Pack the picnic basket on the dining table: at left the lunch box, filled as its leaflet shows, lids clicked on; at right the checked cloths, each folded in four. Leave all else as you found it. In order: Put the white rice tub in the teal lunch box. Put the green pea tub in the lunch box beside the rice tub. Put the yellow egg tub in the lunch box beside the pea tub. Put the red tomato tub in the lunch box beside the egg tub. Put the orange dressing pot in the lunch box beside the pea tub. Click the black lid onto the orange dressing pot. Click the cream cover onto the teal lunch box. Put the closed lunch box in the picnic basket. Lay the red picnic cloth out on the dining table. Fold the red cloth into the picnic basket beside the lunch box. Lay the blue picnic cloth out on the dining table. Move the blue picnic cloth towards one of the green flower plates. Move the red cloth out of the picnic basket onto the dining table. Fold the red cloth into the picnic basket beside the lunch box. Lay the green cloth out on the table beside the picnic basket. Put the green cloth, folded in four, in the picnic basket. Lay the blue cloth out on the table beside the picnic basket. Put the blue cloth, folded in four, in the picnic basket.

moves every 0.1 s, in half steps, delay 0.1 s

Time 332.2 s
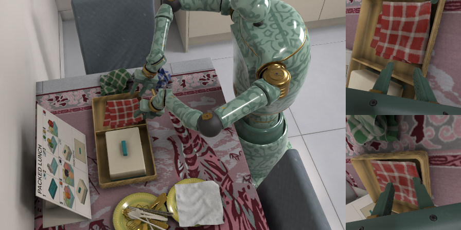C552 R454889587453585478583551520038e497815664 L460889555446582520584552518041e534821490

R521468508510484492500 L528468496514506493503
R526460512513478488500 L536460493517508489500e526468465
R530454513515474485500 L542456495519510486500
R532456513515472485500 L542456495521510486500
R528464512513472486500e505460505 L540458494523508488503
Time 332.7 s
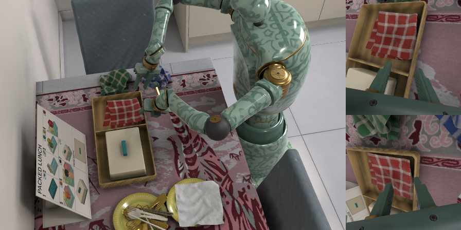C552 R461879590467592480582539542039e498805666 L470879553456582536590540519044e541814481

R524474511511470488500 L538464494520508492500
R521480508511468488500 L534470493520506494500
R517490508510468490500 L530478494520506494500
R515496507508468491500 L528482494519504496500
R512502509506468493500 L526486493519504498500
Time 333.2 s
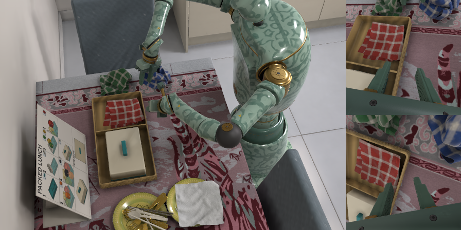C552 R466875592481597482569526567039e499800667 L478872551463577552593531521047e550814473

R512502509506468493500 L526486495519504498503
R512504509506468491500 L526488495517504497500
R513504507506468491500 L524486495517504497500
R513504507506466493500 L524486495519504498500
R512502509506466493500 L526486493519502498500
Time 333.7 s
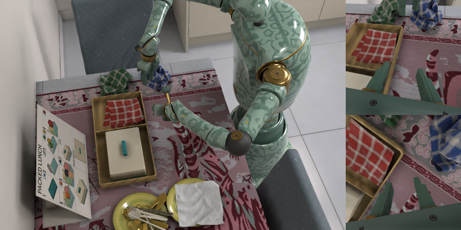C552 R469877594494598483547518587039e499801668 L484869549467568566594525522050e558818467

R512502509506468493500 L526486493519502498500
R512502509506468493500 L526486493519504498503
R510504508506468491500 L526486495519504498500
R512504511508468491500 L524486493517504497500
R512502511508468493500 L524486493517504497500
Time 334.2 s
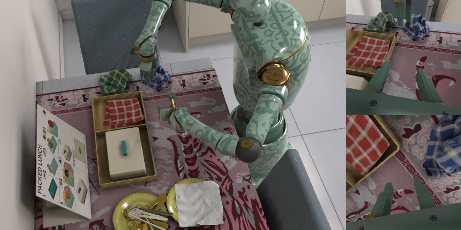C552 R472878597506599489520510598039e498801665 L491865547470556577595519523050e567822464

R510502508506466493500 L526486493519504498505
R510502510506466493500 L526484493518502500500
R512504511506468493500 L524484493518502500500
R510502510506468493500 L524484493519504498500
R510504510506466491500 L526484493519504498500
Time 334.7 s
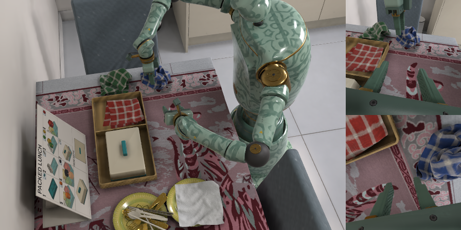C552 R474879599515599497489504599039e498800662 L497861545473543586596513524055e575826461

R510502510506468491500 L526484493517504497500
R512502511506468493500 L526486493517504497503
R510502510506466493500 L524484493519504498500
R510504510508466493500 L524484495519504498500
R510502510508468493500 L526484495519504498500e526532501
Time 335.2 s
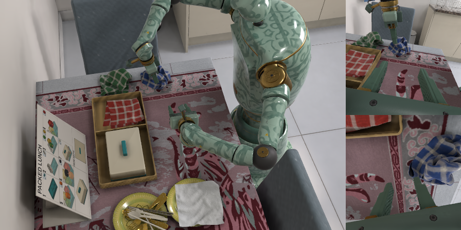C552 R477880602521597509459501591039e497800657 L504857543477529593597507522058e581828460

R510502512506468493500 L526484493518504500500e531550507
R510502512506468493500 L526486493519504498500e532556511
R508502510506468493500 L524484493517504497500e532558515
R508502510506472493500 L522486492515502499500e527552516
R507502508505476495500 L518490494513502499500e523542515
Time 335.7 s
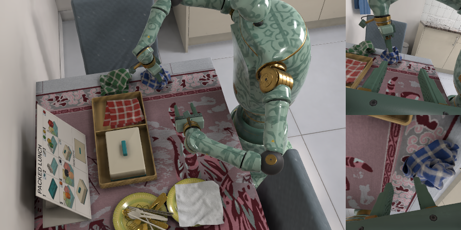C552 R479880605524595520435500576039e498799652 L510853540479514597598502521058e590841462

R505500505503482497500 L513492497511502498500e516532514
R503500505503488497500 L509494498508502500500e510524510
L506496499e505514505
hold
R502498500500500500500
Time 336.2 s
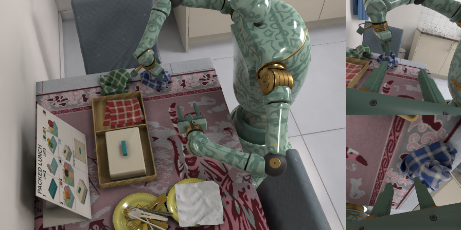C552 R480881606524594525428500569039e498799650 L512852539480509598598500520058e593846464

hold
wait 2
R503510503
R509520506500500500495
R512532511
R514540513
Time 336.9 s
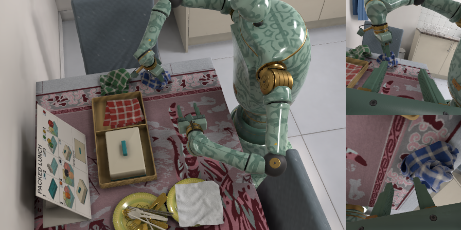C552 R481884606524594525428500569034e497801651 L512852540481509598598500520058e592846464

R514542513500500502500
R512538511
R510534510
R508530510
R509530508
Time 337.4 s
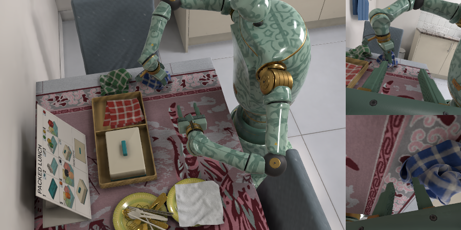C552 R484894609523594525428500569034e497806653 L512852540481509598598500520058e592846464

R507528508
R505522505
R505516505
R503508503
hold
